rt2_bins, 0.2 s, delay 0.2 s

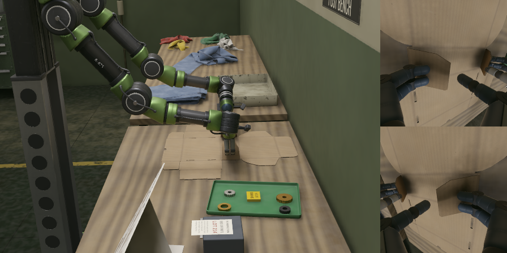R 644 -39 42, 3 48 -88, 1 -88 -48, 47, tips 0 -32 130, 12 31 131, -12 32 131. L 645 101 42, 2 -48 -88, -3 -88 48, 47, tips 0 32 130, 12 -31 131, -12 -33 131. Base. Camera 572 -1882 819, -4 94 -35, 100 3 -5

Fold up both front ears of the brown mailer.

0 121 114 138 113 128 126 160 128 128 128 128 128 128 128 127 128 121 143 138 143 128 128 160 128 128 128 128 128 128 128 129 128 128 128 128
